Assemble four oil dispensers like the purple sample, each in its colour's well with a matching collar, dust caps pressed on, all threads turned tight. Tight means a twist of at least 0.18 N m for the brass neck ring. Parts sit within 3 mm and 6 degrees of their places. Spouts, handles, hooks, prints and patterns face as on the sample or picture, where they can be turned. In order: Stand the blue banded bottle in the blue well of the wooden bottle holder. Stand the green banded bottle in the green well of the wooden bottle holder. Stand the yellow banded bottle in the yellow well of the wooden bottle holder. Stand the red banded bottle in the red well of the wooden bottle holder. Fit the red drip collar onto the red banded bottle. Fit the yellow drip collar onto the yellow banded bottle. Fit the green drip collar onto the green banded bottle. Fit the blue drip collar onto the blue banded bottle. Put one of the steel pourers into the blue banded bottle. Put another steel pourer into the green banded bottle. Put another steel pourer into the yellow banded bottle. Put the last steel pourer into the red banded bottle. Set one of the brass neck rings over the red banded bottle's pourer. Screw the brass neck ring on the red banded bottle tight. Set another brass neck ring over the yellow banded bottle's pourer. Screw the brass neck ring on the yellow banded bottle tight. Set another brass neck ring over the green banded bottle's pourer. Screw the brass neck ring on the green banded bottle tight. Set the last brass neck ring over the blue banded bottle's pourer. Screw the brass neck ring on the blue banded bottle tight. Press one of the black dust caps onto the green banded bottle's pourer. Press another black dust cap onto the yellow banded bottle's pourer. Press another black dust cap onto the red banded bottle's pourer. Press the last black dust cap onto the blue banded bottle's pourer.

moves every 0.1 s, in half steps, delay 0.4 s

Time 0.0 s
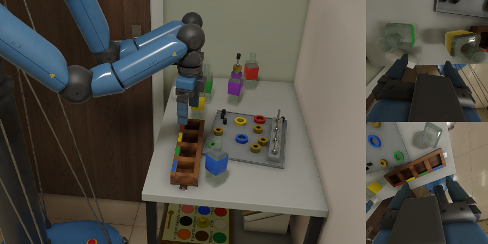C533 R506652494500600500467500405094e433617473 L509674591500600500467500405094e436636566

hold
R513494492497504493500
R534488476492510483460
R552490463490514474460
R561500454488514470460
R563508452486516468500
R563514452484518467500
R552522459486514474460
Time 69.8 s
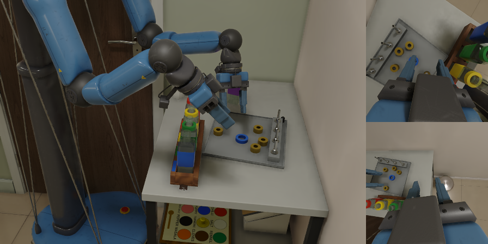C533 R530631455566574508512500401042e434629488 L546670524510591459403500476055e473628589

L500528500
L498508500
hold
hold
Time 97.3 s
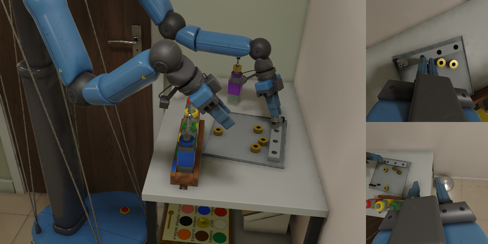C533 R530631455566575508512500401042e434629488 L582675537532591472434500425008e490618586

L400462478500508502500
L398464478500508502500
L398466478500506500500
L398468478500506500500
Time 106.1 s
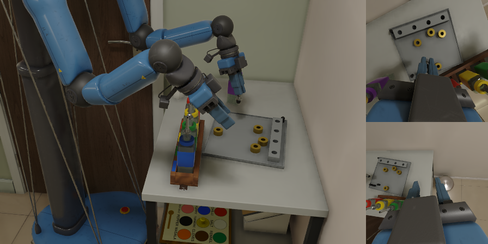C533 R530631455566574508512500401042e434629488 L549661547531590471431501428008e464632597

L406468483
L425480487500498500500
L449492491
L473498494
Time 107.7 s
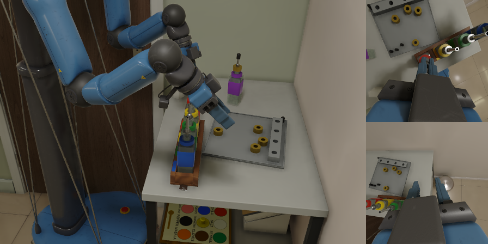C533 R530631455566574508512500401042e434629488 L512653541531591472432501427008e442636606

hold
hold
hold
hold
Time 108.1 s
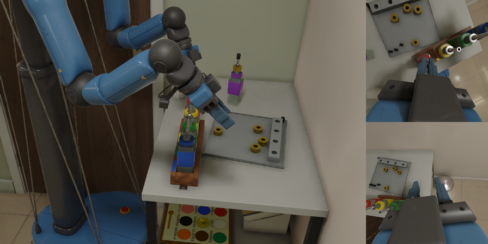C533 R530631455566574508512500401042e434629488 L512654541531591472432501427008e442636607

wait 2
R508502515500500502500 L497472504496500497500
R518508533499500504500 L494448511495502495500
R529530553499500506500 L484458530495502495500
R537554568499500508500 L477486549493500495500
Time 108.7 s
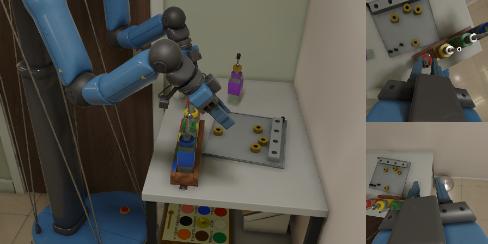C533 R530631455566574508512500401042e434629488 L512654541531591472432501427026e442636607

R540564574499500510500 L492520557491500493500
R540564574499498510500 L514546557491500491500
R540566572499498508500 L538562548492498489500
R541568570499498508503 L555570538491498489500
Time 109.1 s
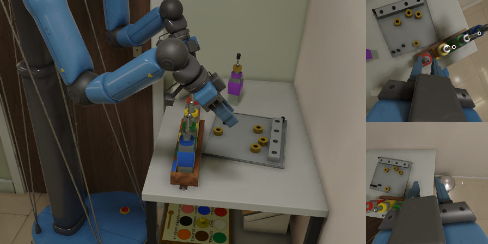C533 R534634462564576508512500401042e435629490 L511647544534589469431500427026e440635609

R541568568499498510500 L567574530491500491500
R541568568499500510500 L571572526491500489500
R541570570499500510500 L571568524491500489500
R538568572499498510500 L567564524491500491500
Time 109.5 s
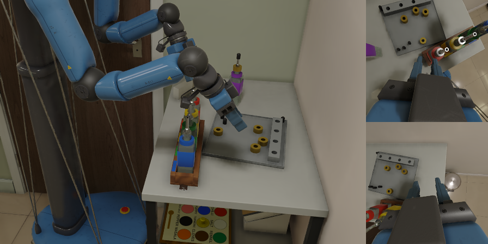C533 R543649479558581507513500401042e437629496 L513655556539584463431500427026e426634617

R537568570499498510500 L554550520493500493500
R537570568499498510500 L537534513497500493500
R535572564499498508500 L518518505
R532568559499500508500 L506504501
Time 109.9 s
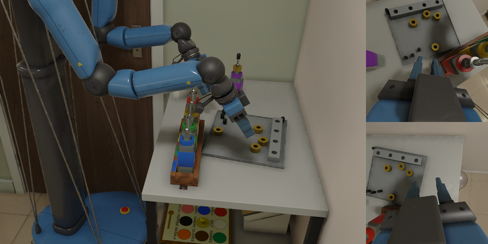C533 R552665494552585507514500401045e444627501 L528671562546578457431500427026e426634613

R522556542499500506500 L500498500500500500500
R514542526
R505524511502500502500
R500504502
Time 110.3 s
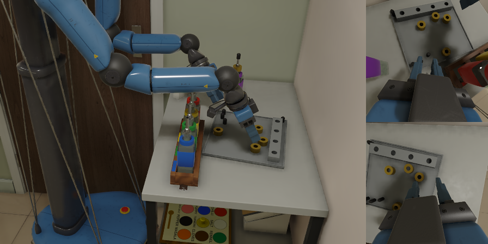C533 R561681510545589506515500401045e455621506 L537680565549574454431500427026e430635610

R500498498500500500500
hold
hold
R500516500 L500500500
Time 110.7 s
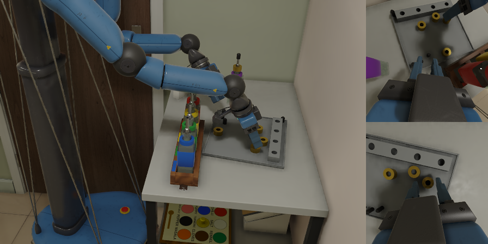C533 R564691516542591506515500401045e463615509 L537680565549574454431500427026e430635610

R500532500
R500530500
R498518500
R498508500
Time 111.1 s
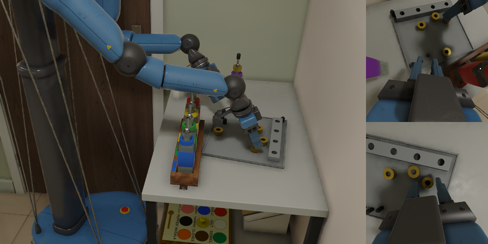C533 R565691516542591506515500401045e463615509 L537680565549574454431500427026e430635610

hold
hold
R500500500500500500476
R500500500
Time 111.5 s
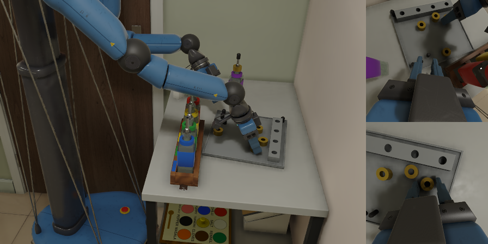C533 R565697516542591506515500401045e466612509 L537680565549574454431500427026e430635610

hold
hold
hold
hold
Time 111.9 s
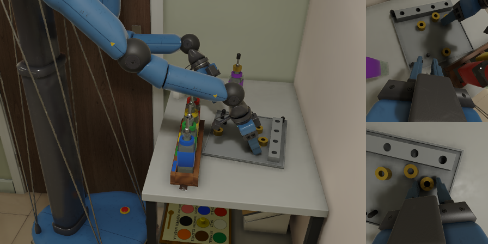C533 R564697516542591506515500401045e467612509 L537680565549574454431500427026e430635610

R498472500500498500500
R498440502
R493418505500496500500
R485406508500494500500
R474404512500494500500
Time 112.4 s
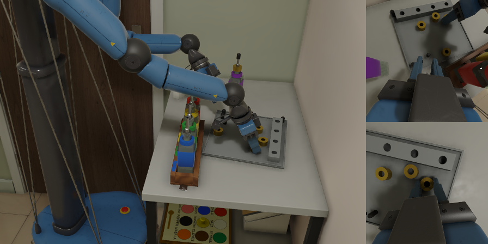C533 R564697516542591506515500401033e466612509 L537680565549574454431500427026e430635610

R465408517500494500500
R454416524500494500500
R445424529500494502500
R435434533500494502500
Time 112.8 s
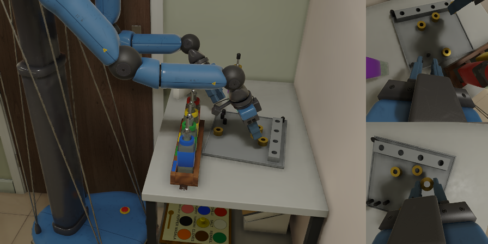C533 R563681517542591508518500402033e459619509 L537680565549574454431500427026e430635610

R428442536500494500500
R422452539500494500500
R417460541500494500500
R415464543502494502500
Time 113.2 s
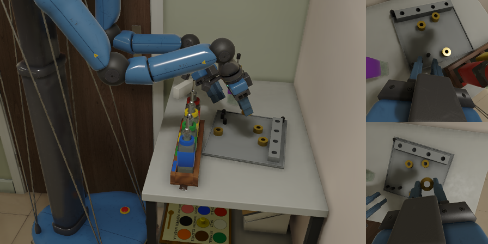C533 R553661522541591509523500403033e450624510 L537680565549574454431500427026e430635610

R415468543502492502500
R415472541
R422476537500494500500
R439486532
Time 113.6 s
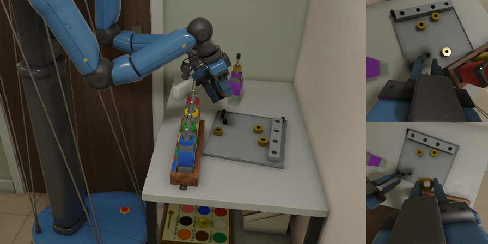C533 R536650530542590511527499404033e439629511 L537680565549574454431500427026e430635610

R458498522
R480502511500498502500
hold
hold
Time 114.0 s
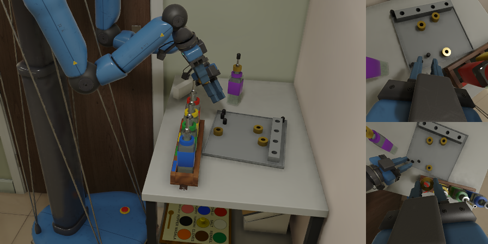C533 R517644539541590513531500405033e428633512 L537680565549574454431500427026e430635610

R500500500
hold
R500510500
R500522500
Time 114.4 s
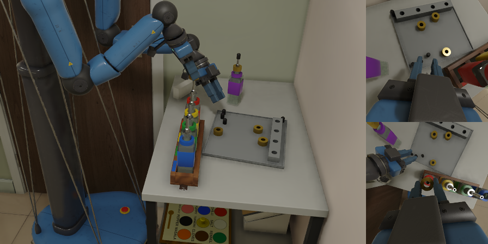C533 R511643542540591514532500405033e424633512 L536680565549574454431500427026e430635610

R500534500
R500540500
R500538500
R500530500
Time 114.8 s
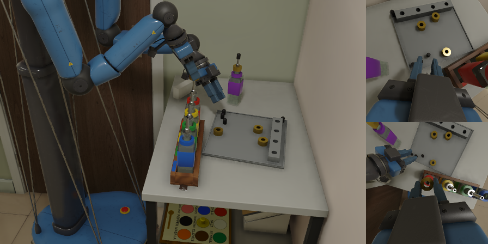C533 R512644542540591514532500405033e424633512 L537680565549574454431500427026e430635610

R498520500
R498512500
hold
hold
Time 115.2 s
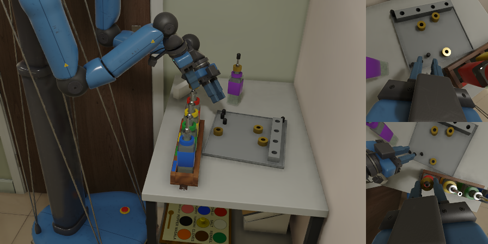C533 R512652542540591514532500405033e420634511 L537680565549574454431500427026e430635610

hold
R500502500
R500506498
R500508500
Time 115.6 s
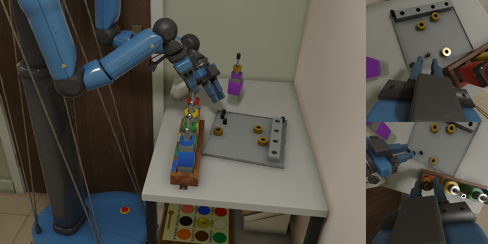C533 R511656542540591514533500405033e419635510 L537680565549574454431500427026e430635610

R500508502
R500508502
R500508500
hold
hold
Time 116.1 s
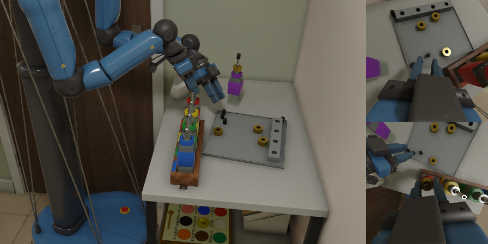C533 R512657542540591514532500405033e418635510 L537680565549574454431500427026e430635610

R500504500500500500512
hold
hold
hold
